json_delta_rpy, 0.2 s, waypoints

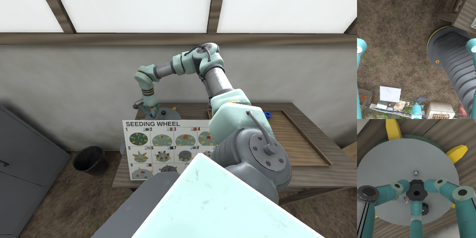R 529 -361 944, 0 1 -100, 87 -50 0, 25, tips 0 -20 146, 17 10 146, -19 11 146. L 496 190 1209, 0 0 -100, 0 -100 0, 142, tips 0 82 147, 71 -41 147, -71 -41 147. Base. Head -50 46. Camera 79 -63 1442, 44 -53 -72, -77 -64 0

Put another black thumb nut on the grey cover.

{"right": {"position": {"x": -0.8, "y": 0.1, "z": -21.6}, "rotation": {"roll": -0.4, "pitch": -0.2, "yaw": 13.0}, "grip": 0.07, "thumb": {"thumb_x": 0.0, "thumb_y": 8.7, "thumb_z": -3.8}, "index": {"index_x": -10.9, "index_y": -6.4, "index_z": -5.1}, "middle": {"middle_x": 11.2, "middle_y": -6.4, "middle_z": -4.7}}, "left": {"position": {"x": 0.1, "y": 0.0, "z": -0.1}}, "base": {"forward": 0.1, "left": 0.0, "turn_left": 0.0}}
